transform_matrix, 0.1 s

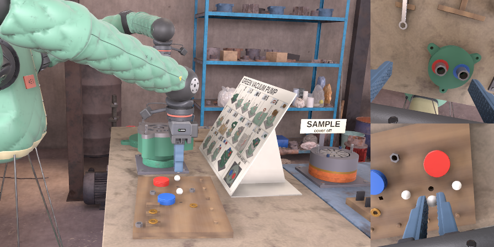R 606 -402 71, 0 0 -100, 0 100 0, 14. L 590 128 205, 0 0 -100, 6 -100 0, 110. Camera 508 -1324 389, 12 97 -22, 99 -11 3
right matrix: -1.000 -0.001 0.001 0.606 -0.001 1.000 0.004 -0.402 -0.001 0.004 -1.000 0.071; gripper: 0.014
left matrix: 0.998 0.056 0.002 0.590 0.056 -0.998 -0.003 0.128 0.002 0.003 -1.000 0.205; gripper: 0.110

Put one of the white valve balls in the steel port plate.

right matrix: -1.000 -0.028 0.001 0.602 -0.028 1.000 0.005 -0.385 -0.001 0.005 -1.000 0.121; gripper: 0.009
